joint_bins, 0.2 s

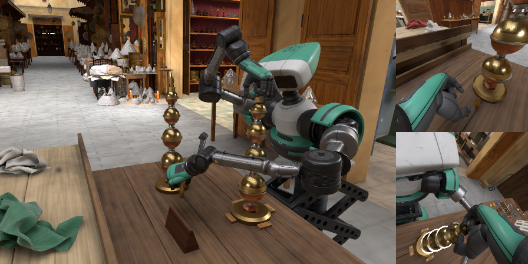R joints 130 1 -57 73 128 -99 -40, 384 121 404, 0 0 -100, -66 75 0, 13, tips 17 27 107, 18 66 108, 6 44 74, -10 41 65, -22 39 60. L joints 106 38 -91 97 95 -37 36, 586 -47 90, -29 -49 -82, -86 50 1, 21, tips 15 -21 125, 15 -72 125, 6 -43 74, -10 -40 66, -21 -39 60. Torso joints 72. Base. Camera 950 877 578, -41 -87 -29, -91 42 2

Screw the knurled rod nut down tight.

135 150 119 158 117 159 182 31 128 129 127 127 128 127 128 128 128 128 128 128 129 128 127 130 128 127 128 128 128 129 56 128 128 128 128 128 128 128 128 128 128 128 128 128 128 128 127 128 128 128
